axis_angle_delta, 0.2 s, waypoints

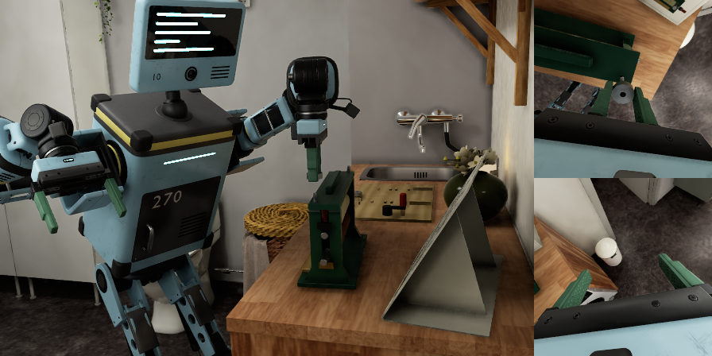R 464 -442 1140, 70 -6 -71, -8 -100 0, 110. L 579 23 1140, 0 -1 -100, 52 -85 1, 33. Base. Camera 1319 -833 1381, -70 68 -21, 70 71 -6

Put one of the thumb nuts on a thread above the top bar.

right position: 0.0 0.1 0.0; rotation: 0.32 0.31 0.90 0.3
left position: -0.2 0.1 -1.9; rotation: -0.20 -0.39 -0.90 0.6; gripper: 2.9
base: 0.1 0.0 0.0
